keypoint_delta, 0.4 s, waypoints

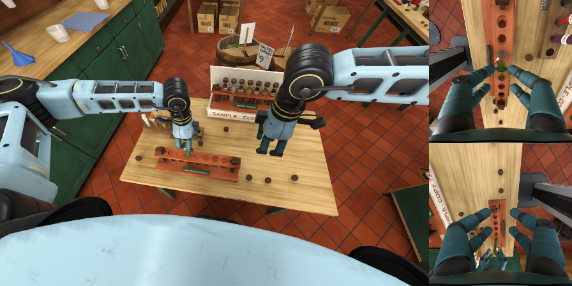R 147 374 217, 0 100 0, -17 0 -98, 30, tips 19 -23 131, 19 23 131, -19 23 131, -19 -23 131. L -98 493 290, 0 100 -4, 16 4 99, 20, tips 19 19 131, 19 -17 132, -19 -26 131, -19 26 131. Base. Head 9 59. Camera 686, 0 86 51, 100 0 0

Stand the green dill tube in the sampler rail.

R500500500499500495501500504t500500500i500500500m500499499r500500499 L500526499498500485502502515t500493498i500510497m500500500r500500500 B500500500 E501500
